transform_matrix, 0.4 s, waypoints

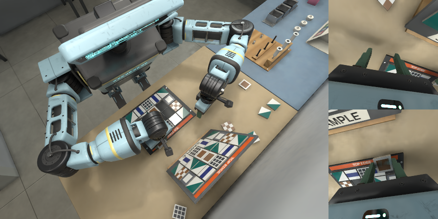R 474 -55 62, 0 0 -100, 16 -99 0, 47. L 466 197 56, 1 0 -100, 27 -96 0, 62. Base. Camera 664 -106 774, -39 19 -90, 56 83 -7
right matrix: 0.987 0.163 0.003 0.474 0.163 -0.987 -0.003 -0.055 0.003 0.003 -1.000 0.062; gripper: 0.047
left matrix: 0.964 0.266 0.008 0.466 0.266 -0.964 0.000 0.197 0.007 0.002 -1.000 0.056; gripper: 0.062
base: 0.000 0.000 0.000

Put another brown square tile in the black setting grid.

right matrix: 0.991 0.137 0.006 0.416 0.137 -0.991 -0.006 -0.015 0.006 0.006 -1.000 0.061; gripper: 0.039
left matrix: 0.940 0.341 0.002 0.543 0.341 -0.940 0.000 0.316 0.002 0.001 -1.000 0.057
